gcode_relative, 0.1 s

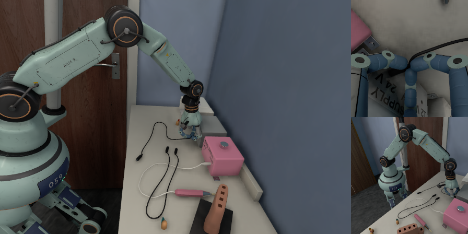R 486 333 34, 16 4 -99, -71 70 -9, 6, tips 0 -12 132, 8 6 130, -8 7 131. Base. Camera 499 -450 554, -11 87 -47, 97 19 12

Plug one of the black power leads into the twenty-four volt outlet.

G91 G1 X-3.4 Y-0.8 Z5.4 A0.0 B-0.8 C-0.1 S21.9
M100 (index) 1.0 1.2 0.5
M100 (middle) -2.1 0.2 0.2
